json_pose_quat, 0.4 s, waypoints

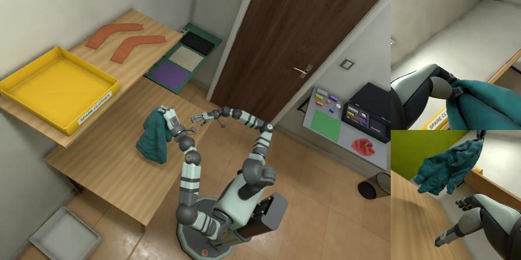R 517 -268 219, 39 51 -77, 47 60 64, 81, tips 13 -10 103, 18 89 104, 3 90 105, -11 90 102. L 597 37 600, 88 -23 -42, -40 11 -91, 0, tips 12 -31 105, 18 -42 106, 2 -41 106, -11 -38 102. Base. Camera 252 547 1429, 17 -53 -83, -80 -57 20
{"right": {"position": [0.517, -0.268, 0.219], "rotation": [0.107, 0.305, 0.889, 0.324], "gripper": 0.081, "thumb": [0.013, -0.010, 0.103], "index": [0.018, 0.089, 0.104], "middle": [0.003, 0.090, 0.105], "ring": [-0.011, 0.090, 0.102]}, "left": {"position": [0.597, 0.037, 0.600], "rotation": [0.330, -0.513, 0.667, -0.428], "gripper": 0.000, "thumb": [0.012, -0.031, 0.105], "index": [0.018, -0.042, 0.106], "middle": [0.002, -0.041, 0.106], "ring": [-0.011, -0.038, 0.102]}, "base": [0.000, 0.000, 0.000]}

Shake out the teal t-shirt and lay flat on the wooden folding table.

{"right": {"position": [0.516, -0.269, 0.219], "rotation": [0.107, 0.306, 0.889, 0.325]}, "left": {"position": [0.596, 0.036, 0.647], "rotation": [0.329, -0.513, 0.668, -0.427], "thumb": [0.018, -0.067, 0.085], "index": [0.015, -0.020, 0.093], "middle": [0.005, -0.030, 0.100]}}
